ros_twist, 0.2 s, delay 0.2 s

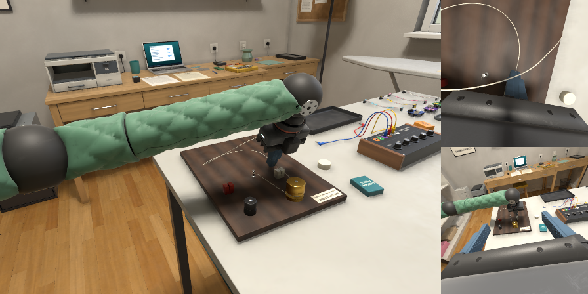R 739 -356 330, 58 75 -30, 80 -60 5, 110. L 963 -57 42, 24 27 -93, 75 -66 0, 0. Camera 392 -188 381, 80 39 -46, 43 -90 -3

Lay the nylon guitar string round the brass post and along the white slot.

right_twist: {linear: {x: 0.000, y: -0.001, z: 0.000}, angular: {x: 0.00, y: 0.00, z: 0.00}}
right_gripper: {position: 0.110}
left_twist: {linear: {x: -0.016, y: 0.007, z: -0.004}, angular: {x: 0.09, y: -0.08, z: -0.01}}
left_gripper: {position: 0.000}
